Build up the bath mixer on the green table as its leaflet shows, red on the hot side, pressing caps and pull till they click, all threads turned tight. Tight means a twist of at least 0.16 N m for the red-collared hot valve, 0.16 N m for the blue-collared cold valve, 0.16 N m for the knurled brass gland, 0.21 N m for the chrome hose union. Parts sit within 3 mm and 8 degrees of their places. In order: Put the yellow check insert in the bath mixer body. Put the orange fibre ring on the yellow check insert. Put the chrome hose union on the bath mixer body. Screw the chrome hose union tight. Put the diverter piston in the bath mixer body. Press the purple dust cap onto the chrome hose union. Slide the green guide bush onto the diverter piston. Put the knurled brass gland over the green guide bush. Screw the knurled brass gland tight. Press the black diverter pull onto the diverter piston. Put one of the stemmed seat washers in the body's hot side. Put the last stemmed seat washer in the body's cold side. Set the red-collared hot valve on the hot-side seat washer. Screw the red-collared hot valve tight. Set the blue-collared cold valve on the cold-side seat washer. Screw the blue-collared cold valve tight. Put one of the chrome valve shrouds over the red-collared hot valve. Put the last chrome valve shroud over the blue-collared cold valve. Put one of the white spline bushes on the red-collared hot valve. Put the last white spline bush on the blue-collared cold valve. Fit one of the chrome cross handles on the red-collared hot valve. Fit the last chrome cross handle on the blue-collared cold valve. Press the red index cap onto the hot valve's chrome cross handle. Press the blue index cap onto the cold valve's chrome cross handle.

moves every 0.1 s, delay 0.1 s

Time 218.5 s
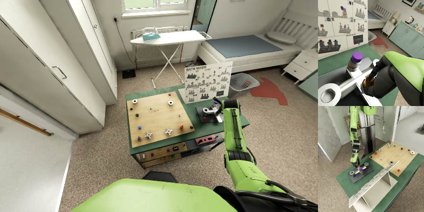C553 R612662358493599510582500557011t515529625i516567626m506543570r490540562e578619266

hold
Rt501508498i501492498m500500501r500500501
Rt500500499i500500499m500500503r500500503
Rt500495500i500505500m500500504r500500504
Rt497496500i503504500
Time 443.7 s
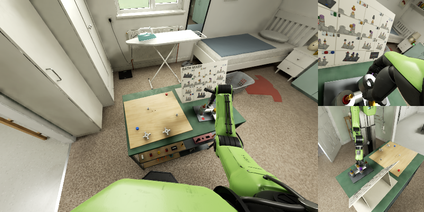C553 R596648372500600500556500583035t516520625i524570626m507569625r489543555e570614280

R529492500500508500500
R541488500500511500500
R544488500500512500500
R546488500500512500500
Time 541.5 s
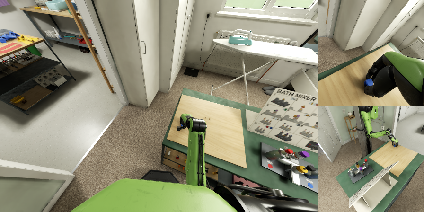C553 R540662332500600500500500600016t514530625i524561626m506561626r490541566e535636238

Rt502520493i498492497m500492496r500500497
Rt503525491i498489496m500489495
Rr500500497
Ri498488496r500500497
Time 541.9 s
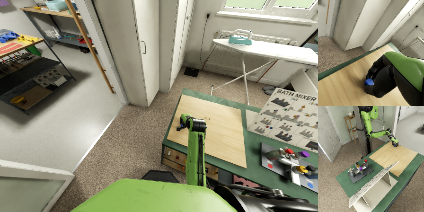C553 R540662331500600500500500600014t515532624i524561625m506561625r490541563e535636238

Rm499488495
Rr500500497
hold
R500493500r500501497
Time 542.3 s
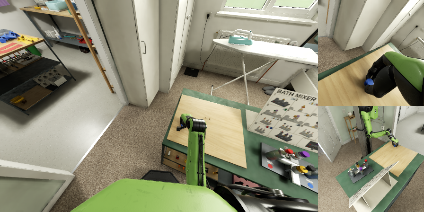C553 R540663331500600500500500600013t515532624i524560625m506561625r490541560e535636238

R502478501500501500500
R512467504500504500500
R526466507500510500500r500501498
R537473510500516500500
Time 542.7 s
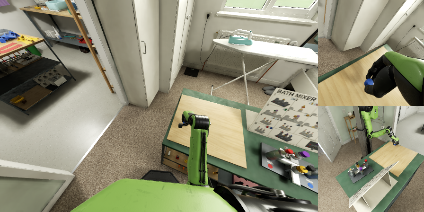C553 R543653332500600500504500600013t515532624i524560625m506561625r490542557e537636241

R542480511500518500500
R544485511500519500500
R544487511500519500500
R544487511500518500500
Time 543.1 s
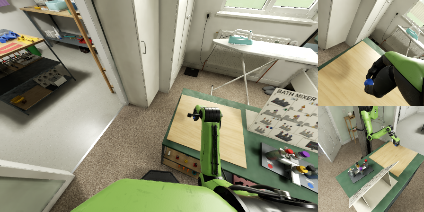C553 R560645337500600500529500596013t515532624i524560625m506561625r490543556e552634249

R544487511500518499500
R544486512500518500500
R544486511500519500500
R546486511500519500500
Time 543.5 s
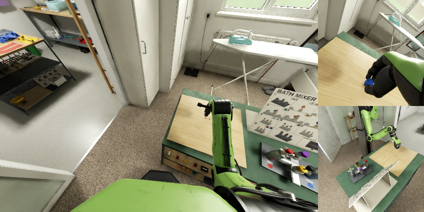C553 R578640341500600500553500585013t515532624i524560625m506561625r490543556e566629255

R547486511500518499500
R548485512500518499500
R549485512500518500500
R550484512500517500500
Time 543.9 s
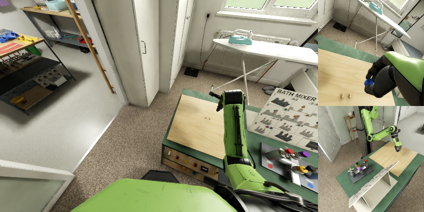C553 R597634346500600500573500568013t515532624i524560625m506561625r490543556e577622263

R551484512500516499500
R551484512500514499500
R551484512500512499500
R547485511500510499500
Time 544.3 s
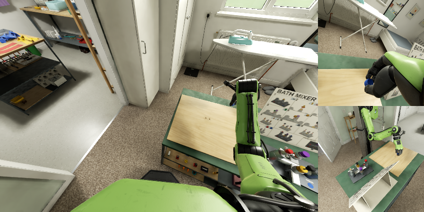C553 R618628351500600500586500550013t515532624i524560625m506561625r490543556e586612271

R540488509501507499500
R527492506501504499500
R513496502t501523492r500501500
hold
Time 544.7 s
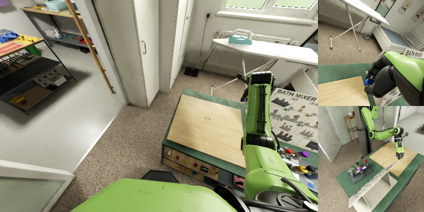C553 R632624355500600500591500542013t515532624i524560625m506561625r490543556e591602277

hold
hold
R500499500 B500500497
B500500488
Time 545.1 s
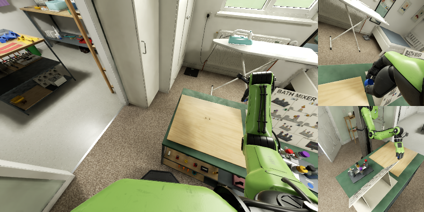C553 R632623354500600500591500542013t514532624i524560625m506561625r490543556e591602277

B500500474
R501500499 B500500459
B500500446
R501500499 B500500436
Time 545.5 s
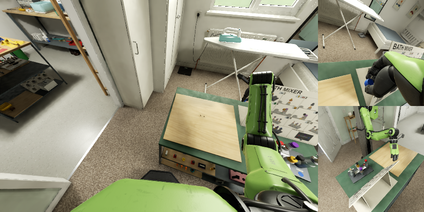C553 R633623354501600500591499542013t514532624i524560625m506561625r490543556e591602278

R500500499 B500500428
R500500499500501500500 B500500423
B500500421
B500500423
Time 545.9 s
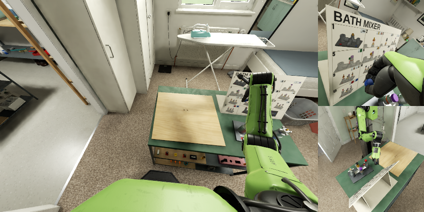C553 R633623354500600500591500542013t514532624i524560625m506561625r490543556e590602279

B500500427
Rt503523492 B500500433
B500500441
B500500452
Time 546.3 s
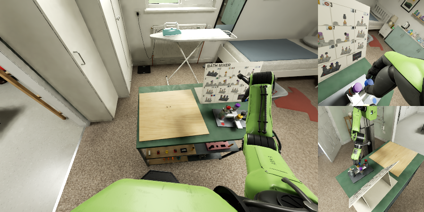C553 R633623354500600500591500542013t514532624i524560625m506561625r490543556e590602279

R499499501 B500500465
B500500479
R498500501
R498500501499499500500
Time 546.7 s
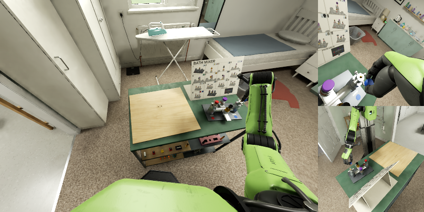C553 R633623355500600500591500542013t514532624i524560625m506561625r490543556e591602277

hold
R500500500500500500500
hold
hold
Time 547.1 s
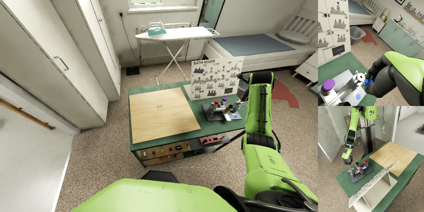C553 R632623355500600500591500542013t514532624i524560625m506561625r490543556e591602277

hold
R506508507500498500500
R513515514500496500500
R514517516500496500500
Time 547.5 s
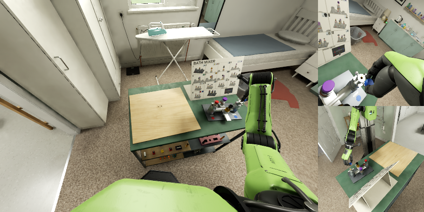C553 R634625356500600500590500544013t514532624i524560625m506561625r490543556e591602278

R512514514500496500500
R507508508
hold
hold
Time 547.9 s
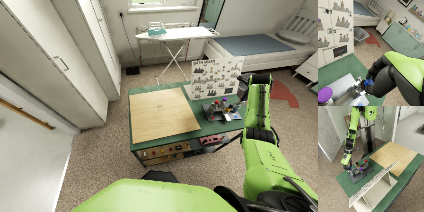C553 R638630361500600500588501548013t514532624i524560625m506561625r490544556e591599281

R500500499
hold
Rt504523492
hold
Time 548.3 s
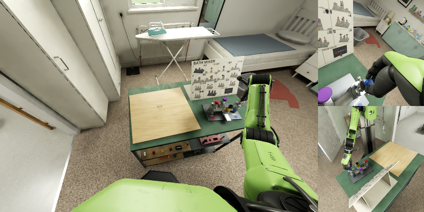C553 R638630361500600500588500548013t514532624i524560625m506561625r490544556e591599281

R501500500
hold
hold
hold
